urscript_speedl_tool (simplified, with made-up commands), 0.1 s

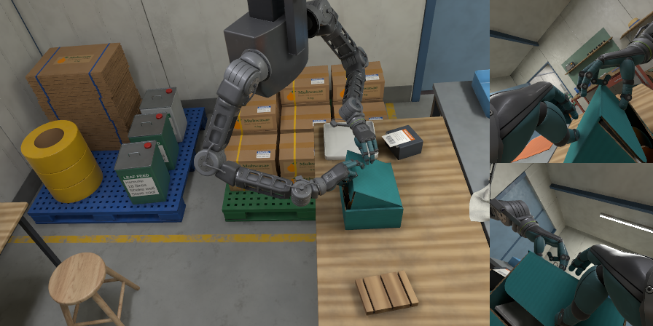R 225 1181 1086, 74 60 32, 57 -80 18, 77, tips 15 0 124, 24 92 125, 6 92 125, -10 40 65. L 290 1177 1150, 14 79 -60, -17 62 77, 16, tips 13 -32 124, 24 -63 125, 7 -63 125, -10 -40 66. Base. Camera 2227, -10 69 71, 99 15 0

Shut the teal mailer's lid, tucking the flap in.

right: speedl(in_tool([0.003, -0.047, 0.006, -0.06, 0.02, -0.03]), a=5)
right: rq_move(91)
right: set_thumb([-0.002, 0.010, 0.003])
right: set_index([0.000, 0.000, 0.000])
right: set_middle([0.000, 0.000, 0.000])
right: set_ring([0.000, 0.000, 0.000])
left: speedl(in_tool([0.016, 0.026, 0.028, 0.00, 0.00, 0.00]), a=5)
left: rq_move(198)
left: set_thumb([0.000, 0.000, 0.000])
left: set_index([0.000, 0.000, 0.000])
left: set_middle([0.000, 0.000, 0.000])
left: set_ring([0.000, 0.000, 0.000])
set_base([0.000, 0.000, 0.00])
